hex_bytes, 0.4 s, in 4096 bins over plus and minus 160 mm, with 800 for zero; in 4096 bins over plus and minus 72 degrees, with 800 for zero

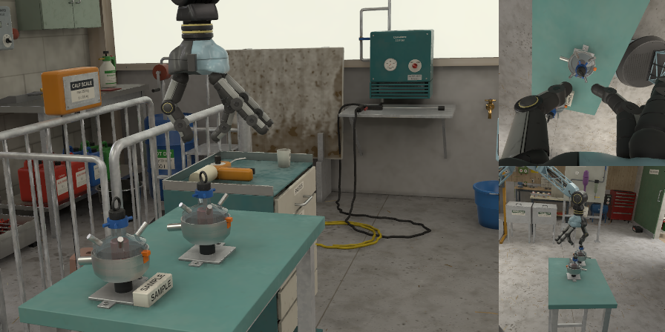R -101 205 1227, -1 100 1, 99 1 -13, 34, tips 0 -30 176, 30 125 157, 0 28 178, -30 122 159. Camera 1302, -1 22 98, 100 4 0

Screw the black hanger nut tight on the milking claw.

8097FE6D77F77FB80DC62800800800800800800800800800800800800
